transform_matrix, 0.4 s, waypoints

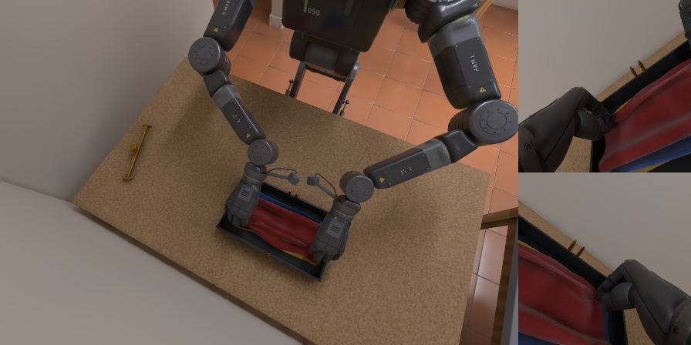R 658 16 38, 38 0 -93, 93 0 38, 0, tips 15 39 125, 21 51 126, 4 48 126, -12 47 122, -28 49 109. L 641 234 39, 38 0 -93, -93 1 -38, 0, tips 15 -36 125, 21 -50 126, 4 -49 125, -13 -47 122, -28 -49 109. Base. Camera 734 130 759, -31 -18 -93, -44 90 -3
right matrix: 0.001 0.927 0.375 0.658 1.000 0.001 -0.005 0.016 -0.005 0.375 -0.927 0.038; gripper: 0.000; thumb: 0.015 0.039 0.125; index: 0.021 0.051 0.126; middle: 0.004 0.048 0.126; ring: -0.012 0.047 0.122; little: -0.028 0.049 0.109
left matrix: -0.008 -0.926 0.376 0.641 -1.000 0.007 -0.003 0.234 0.000 -0.376 -0.926 0.039; gripper: 0.000; thumb: 0.015 -0.036 0.125; index: 0.021 -0.050 0.126; middle: 0.004 -0.049 0.125; ring: -0.013 -0.047 0.122; little: -0.028 -0.049 0.109
base: 0.000 0.000 0.000

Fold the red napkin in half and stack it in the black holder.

right matrix: 0.001 0.927 0.376 0.659 1.000 0.001 -0.005 0.016 -0.005 0.376 -0.927 0.038; thumb: 0.016 0.055 0.119; index: 0.021 0.043 0.123; middle: 0.005 0.044 0.124; ring: -0.012 0.048 0.122; little: -0.028 0.051 0.109
left matrix: -0.007 -0.927 0.376 0.643 -1.000 0.007 -0.002 0.233 0.000 -0.376 -0.927 0.039; thumb: 0.017 -0.051 0.120; index: 0.020 -0.042 0.123; middle: 0.004 -0.047 0.123; little: -0.028 -0.051 0.109
